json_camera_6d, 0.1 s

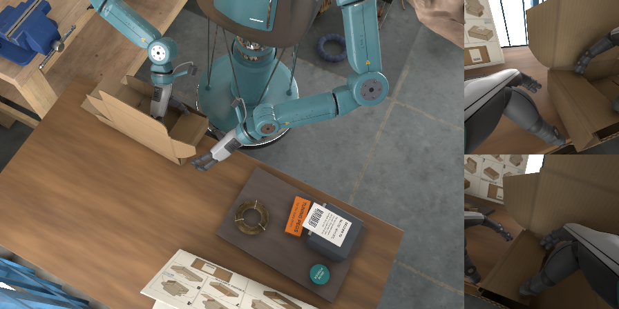R -167 -87 1294, 34 56 75, -56 76 -32, 88, tips 15 -5 125, 21 98 125, 4 98 126. L -81 -21 1315, -59 -2 80, 47 -82 33, 96, tips 15 12 123, 21 -105 124, 4 -106 125. Base. Camera 1252, 3 -38 -92
{"right": {"position": [-0.167, -0.087, 1.294], "rotation": [0.754, 0.311, -0.578, -0.560, 0.765, -0.319], "gripper": 0.088, "thumb": [0.015, -0.005, 0.125], "index": [0.021, 0.098, 0.125], "middle": [0.004, 0.098, 0.126]}, "left": {"position": [-0.081, -0.021, 1.315], "rotation": [-0.655, -0.569, -0.497, 0.466, -0.822, 0.327], "gripper": 0.096, "thumb": [0.015, 0.012, 0.123], "index": [0.021, -0.105, 0.124], "middle": [0.004, -0.106, 0.125]}, "base": [0.000, 0.000, 0.000]}

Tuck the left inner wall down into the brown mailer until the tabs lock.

{"right": {"position": [-0.167, -0.087, 1.295], "rotation": [0.754, 0.311, -0.579, -0.559, 0.767, -0.317], "gripper": 0.088, "thumb": [0.016, -0.004, 0.125], "index": [0.021, 0.097, 0.125], "middle": [0.004, 0.099, 0.125]}, "left": {"position": [-0.093, -0.026, 1.323], "rotation": [-0.643, -0.570, -0.512, 0.467, -0.821, 0.328], "gripper": 0.096, "thumb": [0.015, 0.012, 0.124], "index": [0.021, -0.105, 0.125], "middle": [0.004, -0.106, 0.125]}, "base": [0.000, 0.000, 0.000]}
